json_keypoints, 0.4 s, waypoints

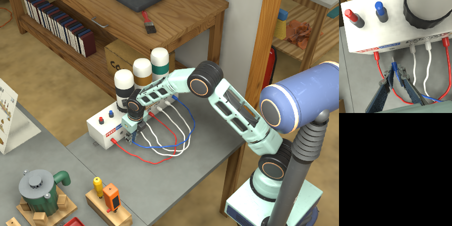R 628 145 62, 21 2 -98, 7 -100 0, 14. Base. Camera -287 819 1422, 49 -48 -73, -71 -71 0
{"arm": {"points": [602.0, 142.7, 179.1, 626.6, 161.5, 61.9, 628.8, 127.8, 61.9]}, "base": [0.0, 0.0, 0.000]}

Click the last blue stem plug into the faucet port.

{"arm": {"points": [609.9, 144.2, 174.7, 635.7, 154.5, 57.6, 635.8, 134.5, 57.5]}, "base": [0.1, 0.0, 0.000]}
